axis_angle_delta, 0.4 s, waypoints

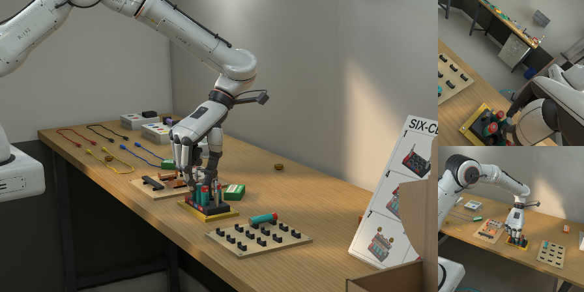R 496 -289 71, -3 0 -100, -100 -6 3, 6, tips 22 46 177, 23 85 178, 10 63 94, -14 59 85, -31 57 76. Camera -331 -1728 567, 51 83 -24, 85 -53 -3

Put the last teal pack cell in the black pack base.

position: 0.0 0.0 0.0; gripper: 2.4; thumb: 0.0 -1.2 0.0; index: -0.1 1.4 0.0; middle: 0.0 0.0 0.3; ring: 0.0 0.1 0.5; little: 0.1 -0.3 0.4
